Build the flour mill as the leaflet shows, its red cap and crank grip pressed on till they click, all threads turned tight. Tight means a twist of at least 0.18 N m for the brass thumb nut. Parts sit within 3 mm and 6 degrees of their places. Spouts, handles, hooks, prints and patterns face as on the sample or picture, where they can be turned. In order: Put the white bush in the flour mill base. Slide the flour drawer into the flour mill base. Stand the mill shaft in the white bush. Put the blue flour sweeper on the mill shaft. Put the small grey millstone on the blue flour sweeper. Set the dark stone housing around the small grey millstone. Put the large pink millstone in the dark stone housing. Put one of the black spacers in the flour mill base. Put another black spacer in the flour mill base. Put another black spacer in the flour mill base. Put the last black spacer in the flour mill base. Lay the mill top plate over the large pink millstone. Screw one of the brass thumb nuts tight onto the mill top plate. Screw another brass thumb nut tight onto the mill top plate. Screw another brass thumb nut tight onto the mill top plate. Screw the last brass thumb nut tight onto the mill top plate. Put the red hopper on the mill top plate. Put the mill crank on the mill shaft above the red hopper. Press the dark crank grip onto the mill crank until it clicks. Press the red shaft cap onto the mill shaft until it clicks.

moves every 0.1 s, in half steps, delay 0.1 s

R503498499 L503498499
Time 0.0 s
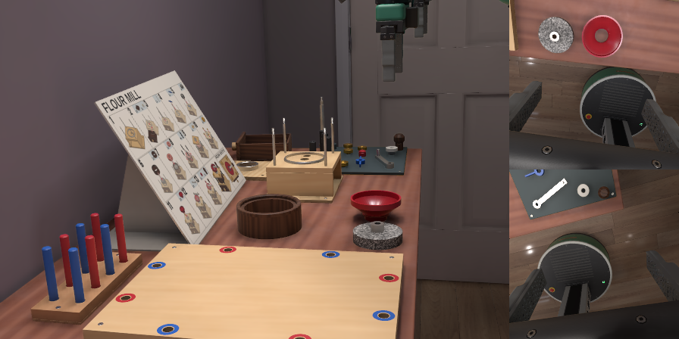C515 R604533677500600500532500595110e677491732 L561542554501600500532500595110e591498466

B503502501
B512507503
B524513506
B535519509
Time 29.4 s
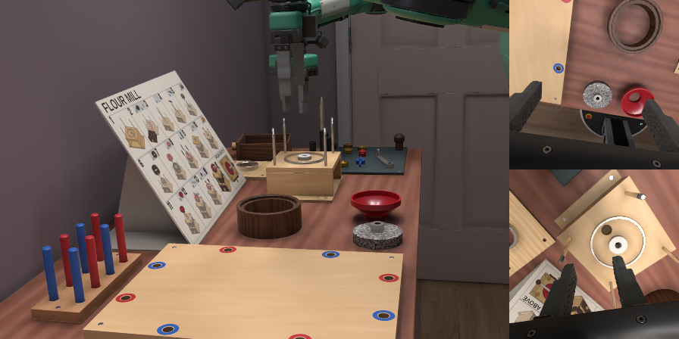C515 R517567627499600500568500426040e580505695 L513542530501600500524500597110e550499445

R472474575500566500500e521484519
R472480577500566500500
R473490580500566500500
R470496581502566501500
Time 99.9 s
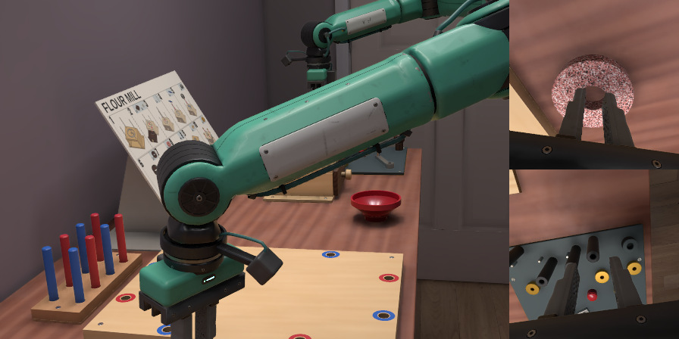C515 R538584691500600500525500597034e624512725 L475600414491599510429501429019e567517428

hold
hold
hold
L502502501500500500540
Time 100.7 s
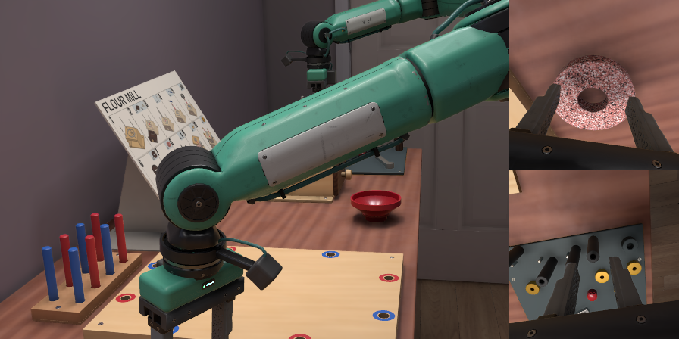C515 R538584691500600500525500597034e624512725 L474602415492599510430501429082e566518428

L501508503
L501510503
L502510501
L500516500
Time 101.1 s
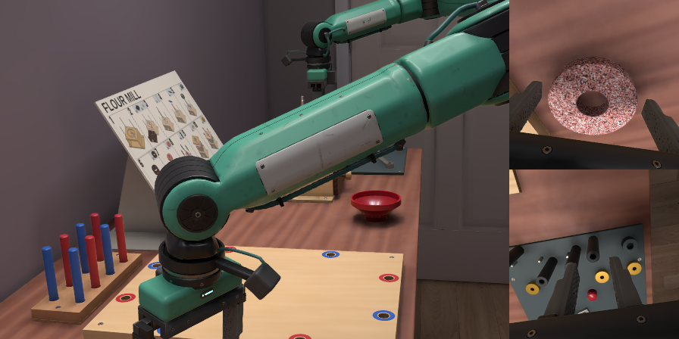C515 R538584691500600500525500597034e624512725 L474605415492599510430501429109e565519429

L500522500
L502524501
L501520503
L504512501
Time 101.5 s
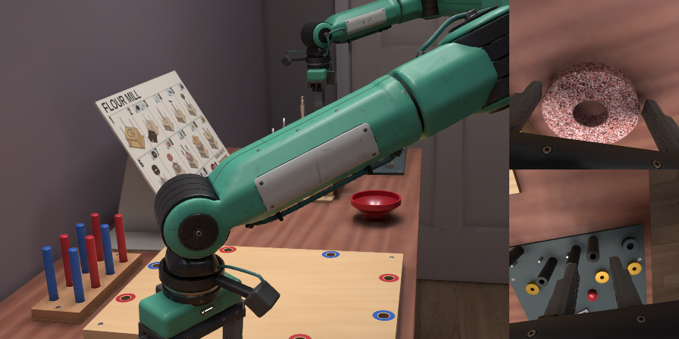C515 R538584691500600500525500597034e624512725 L474610415492599510430501429109e563522431

hold
hold
hold
L502496501500500500460
L502498501500500500460
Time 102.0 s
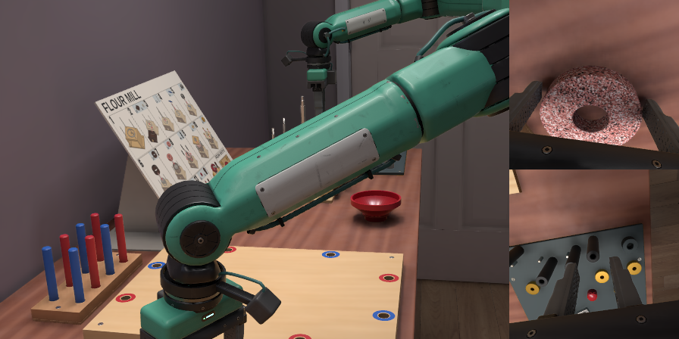C515 R539584691500600500525500597034e624512725 L474611415492599510430501429109e563522431

L502498501500500500460
L504498501500500500490
L504498501500500500490
L502498501500500500490
hold
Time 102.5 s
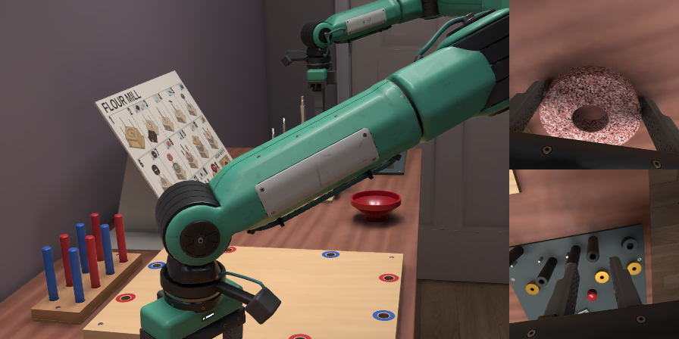C515 R538584691500600500525500597034e624512725 L474611415492599510430501429106e563522431

hold
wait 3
L503486503
L503474503
L504452506499504502500
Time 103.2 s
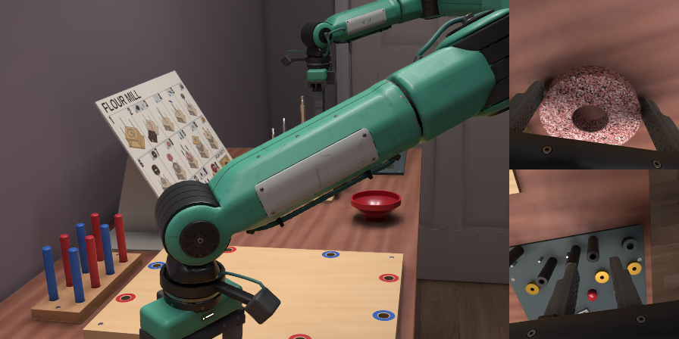C515 R538584691500600500525500597034e624512725 L474611415492599510430502429106e563522431

L507436516499508502500
L512428541499510502500
L518434568502514501500
L521442588502516501500
